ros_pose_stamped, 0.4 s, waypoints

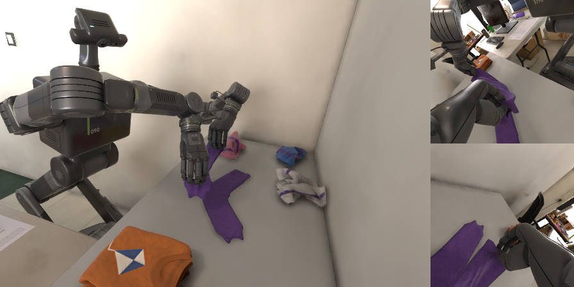R 544 -44 930, 4 -5 -100, 70 -72 6, 0, tips 16 45 121, 22 58 125, 5 57 123, -12 55 122, -27 57 109. L 477 205 933, 0 0 -100, 12 99 0, 0, tips 17 -48 121, 22 -60 126, 3 -54 125, -13 -50 122, -27 -52 109. Base. Camera 827 -562 1304, -38 83 -40, 89 45 9
right_pose: {position: {x: 0.5438, y: -0.0440, z: 0.9304}, orientation: {x: 0.926, y: 0.376, z: 0.010, w: 0.030}}
right_gripper: {position: 0.0000}
right_thumb: {thumb_x: 0.0165, thumb_y: 0.0451, thumb_z: 0.1210}
right_index: {index_x: 0.0218, index_y: 0.0583, index_z: 0.1247}
right_middle: {middle_x: 0.0046, middle_y: 0.0571, middle_z: 0.1235}
right_ring: {ring_x: -0.0123, ring_y: 0.0551, ring_z: 0.1218}
right_little: {little_x: -0.0271, little_y: 0.0570, little_z: 0.1093}
left_pose: {position: {x: 0.4767, y: 0.2046, z: 0.9334}, orientation: {x: -0.061, y: -0.998, z: 0.001, w: 0.001}}
left_gripper: {position: 0.0000}
left_thumb: {thumb_x: 0.0165, thumb_y: -0.0478, thumb_z: 0.1208}
left_index: {index_x: 0.0222, index_y: -0.0596, index_z: 0.1260}
left_middle: {middle_x: 0.0029, middle_y: -0.0541, middle_z: 0.1246}
left_ring: {ring_x: -0.0127, ring_y: -0.0503, ring_z: 0.1218}
left_little: {little_x: -0.0272, little_y: -0.0523, little_z: 0.1094}
base: {forward: 0.0000, left: 0.0000, turn_left: 0.000}

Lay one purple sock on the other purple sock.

right_pose: {position: {x: 0.6195, y: -0.0276, z: 0.8729}, orientation: {x: 0.926, y: 0.376, z: 0.011, w: 0.030}}
right_thumb: {thumb_x: 0.0173, thumb_y: 0.0552, thumb_z: 0.1168}
right_index: {index_x: 0.0209, index_y: 0.0488, index_z: 0.1213}
right_middle: {middle_x: 0.0048, middle_y: 0.0555, middle_z: 0.1229}
right_ring: {ring_x: -0.0123, ring_y: 0.0556, ring_z: 0.1218}
right_little: {little_x: -0.0270, little_y: 0.0569, little_z: 0.1094}
left_pose: {position: {x: 0.5516, y: 0.2242, z: 0.8740}, orientation: {x: -0.061, y: -0.998, z: 0.000, w: 0.000}}
left_thumb: {thumb_x: 0.0203, thumb_y: -0.0778, thumb_z: 0.1016}
left_index: {index_x: 0.0195, index_y: -0.0341, index_z: 0.1143}
left_middle: {middle_x: 0.0046, middle_y: -0.0440, middle_z: 0.1194}
left_ring: {ring_x: -0.0127, ring_y: -0.0502, ring_z: 0.1218}
left_little: {little_x: -0.0271, little_y: -0.0522, little_z: 0.1094}
base: {forward: -0.0001, left: 0.0000, turn_left: 0.000}
